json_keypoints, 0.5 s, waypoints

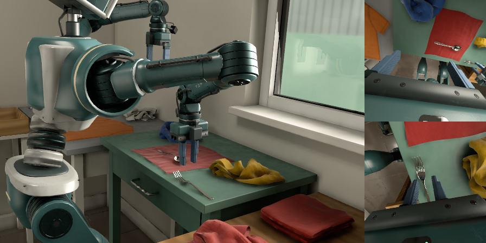R 320 -189 893, 3 1 -100, 100 1 3, 30. L 423 190 1148, 0 0 -100, 0 -100 0, 110. Base. Camera -340 -1106 1291, 55 80 -24, 83 -56 4
{"right": {"points": [316.1, -190.3, 1013.0, 294.3, -189.4, 892.4, 344.7, -189.0, 893.8]}, "left": {"points": [422.7, 189.9, 1267.5, 422.7, 124.6, 1147.7, 422.6, 254.6, 1147.4]}, "base": [0.0, 0.0, 0.000]}

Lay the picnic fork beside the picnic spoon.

{"right": {"points": [305.0, -234.9, 988.3, 279.9, -234.3, 868.3, 330.4, -234.4, 868.4]}, "left": {"points": [422.6, 189.6, 1267.5, 422.6, 124.5, 1147.6, 422.5, 254.5, 1147.5]}}
